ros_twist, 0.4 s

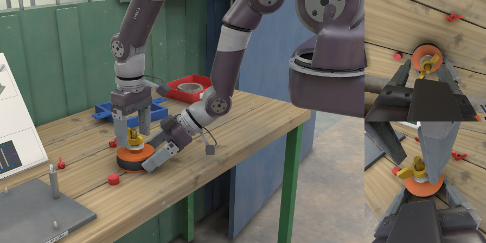R 487 112 821, 64 44 -63, 57 -82 0, 92. L 512 136 883, 1 0 -100, -10 -99 0, 72. Base. Camera -71 905 1312, 46 -80 -38, -87 -50 -1

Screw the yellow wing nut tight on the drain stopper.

right_twist: {linear: {x: 0.000, y: 0.000, z: 0.000}, angular: {x: 0.00, y: 0.00, z: 0.00}}
right_gripper: {position: 0.082}
left_twist: {linear: {x: -0.083, y: 0.092, z: -0.001}, angular: {x: 0.00, y: 0.00, z: 0.00}}
left_gripper: {position: 0.072}
cmd_vel: {linear: {x: 0.000, y: 0.000}, angular: {z: 0.000}}
